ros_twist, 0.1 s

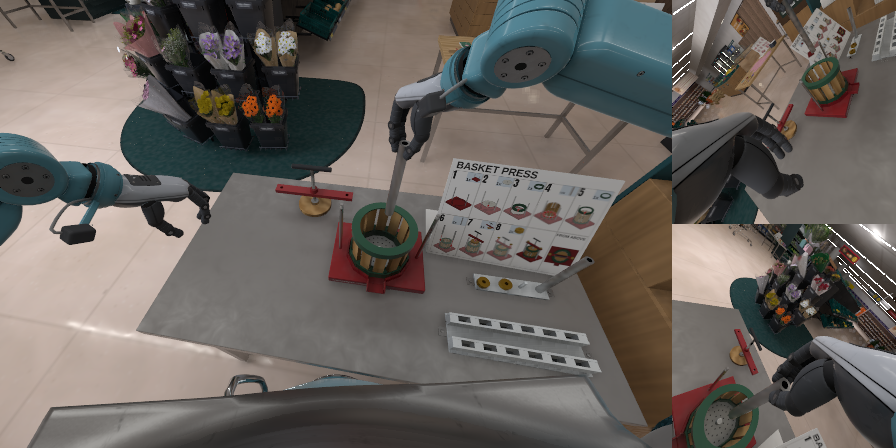R 470 -141 435, 3 1 -100, 95 31 3, 11, tips 15 33 124, 24 58 126, 6 60 125. L 417 267 313, 0 0 -100, -70 71 0, 34, tips 15 -22 124, 24 -72 125, 6 -72 125. Base. Head -3 53. Camera 112 -4 697, 60 -3 -80, -5 -100 0

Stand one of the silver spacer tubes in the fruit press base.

right_twist: {linear: {x: 0.105, y: 0.198, z: 0.013}, angular: {x: 0.00, y: 0.00, z: 0.00}}
right_gripper: {position: 0.000}
right_thumb: {thumb_x: 0.000, thumb_y: 0.000, thumb_z: 0.000}
right_index: {index_x: 0.000, index_y: 0.000, index_z: 0.000}
right_middle: {middle_x: 0.000, middle_y: 0.000, middle_z: 0.000}
left_twist: {linear: {x: 0.000, y: 0.000, z: 0.000}, angular: {x: 0.00, y: 0.00, z: 0.00}}
left_gripper: {position: 0.034}
left_thumb: {thumb_x: 0.000, thumb_y: 0.000, thumb_z: 0.000}
left_index: {index_x: 0.000, index_y: 0.000, index_z: 0.000}
left_middle: {middle_x: 0.000, middle_y: 0.000, middle_z: 0.000}
cmd_vel: {linear: {x: 0.000, y: 0.000}, angular: {z: 0.00}}
head: {pan: 0.00, tilt: 0.00}
